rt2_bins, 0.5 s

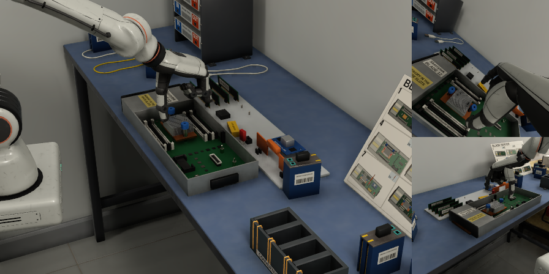R 530 101 985, 10 5 -99, 92 37 11, 79, tips 21 -1 177, 21 135 178, 9 62 105, -15 57 94, -30 56 84. Base. Camera 286 -1494 1805, 16 86 -49, 98 -19 -2

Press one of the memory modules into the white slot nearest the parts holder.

0 139 148 129 127 131 93 117 128 130 128 128 124 128 128 128 128 129 128 128 128 128 128 128 128 128
